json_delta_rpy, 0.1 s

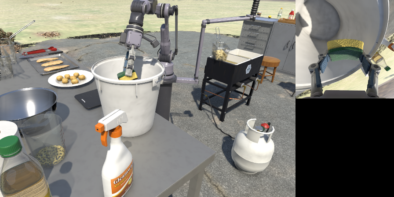R 601 -138 253, 41 -13 -90, 88 31 36, 76. Camera 1303 2 536, -87 -8 -48, -10 99 2

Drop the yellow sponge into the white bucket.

{"arm": {"position": {"x": -1.2, "y": -5.7, "z": -22.4}, "rotation": {"roll": 0.6, "pitch": 0.3, "yaw": -0.4}, "grip": 0.71}}
